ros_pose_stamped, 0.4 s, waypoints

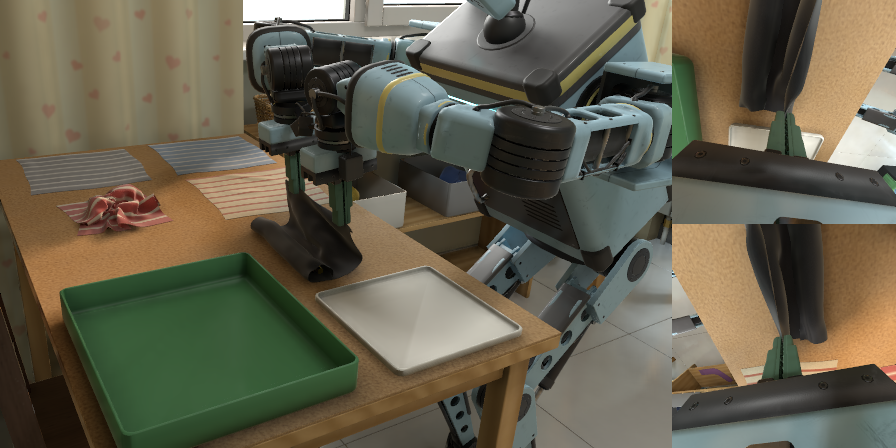R 479 -125 93, -9 1 -100, 100 -1 -9, 2. L 481 27 93, -10 2 -99, -100 1 10, 2. Base. Camera 1028 847 506, -50 -77 -40, -85 53 5
right_pose: {position: {x: 0.4785, y: -0.1252, z: 0.0932}, orientation: {x: -0.711, y: -0.702, z: 0.027, w: 0.036}}
right_gripper: {position: 0.0018}
left_pose: {position: {x: 0.4811, y: 0.0265, z: 0.0925}, orientation: {x: 0.702, y: -0.710, z: -0.040, w: 0.030}}
left_gripper: {position: 0.0017}
base: {forward: 0.0000, left: 0.0000, turn_left: 0.000}

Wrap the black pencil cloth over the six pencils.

right_pose: {position: {x: 0.5169, y: -0.1269, z: 0.0991}, orientation: {x: -0.710, y: -0.701, z: 0.043, w: 0.052}}
right_gripper: {position: 0.0000}
left_pose: {position: {x: 0.5201, y: 0.0238, z: 0.0990}, orientation: {x: 0.701, y: -0.710, z: -0.053, w: 0.045}}
left_gripper: {position: 0.0002}
